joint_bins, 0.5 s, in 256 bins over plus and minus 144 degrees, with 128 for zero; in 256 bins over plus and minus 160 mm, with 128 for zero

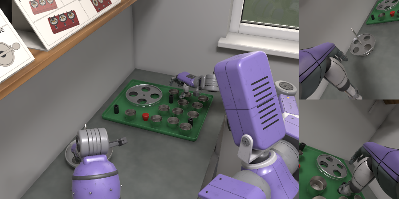R joints 124 64 -81 109 37 -55 64, 662 -271 139, 51 0 -86, 86 -6 51, 42, tips 15 7 125, 15 86 126, 6 44 74, -10 40 66. L joints 106 69 -22 106 86 -104 14, 470 354 226, 0 0 -100, -97 26 0, 66, tips 15 9 124, 15 -101 125, 6 -44 74, -10 -40 66. Torso joints 304. Base. Camera -144 713 952, 58 -58 -57, -71 -70 0

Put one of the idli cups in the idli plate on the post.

131 123 128 115 145 118 117 113 128 128 128 128 128 128 128 128 128 128 128 128 128 128 128 128 128 128 128 175 128 128 128 128 128 128 128 128 128 128 128 128 128 128 128 128
